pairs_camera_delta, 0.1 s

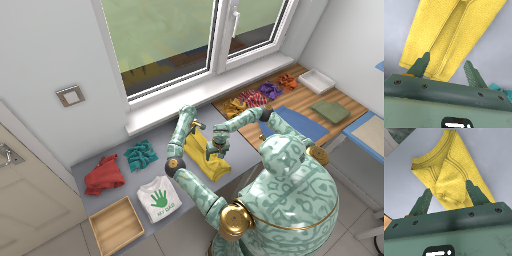R 126 159 1121, -5 67 74, -97 15 -21, 76. L -17 54 1198, 2 63 78, -58 64 -50, 76. Base. Camera 1049, 5 -61 -79

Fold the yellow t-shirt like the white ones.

R: position x=+15 y=-5 z=-2 rotation rx=-3.0 ry=+5.6 rz=+6.9 grip=-4 | L: position x=-7 y=+22 z=-25 rotation rx=-0.8 ry=-3.6 rz=-8.7 grip=-5 | base forward=+0 left=+0 turn_left=+0.0
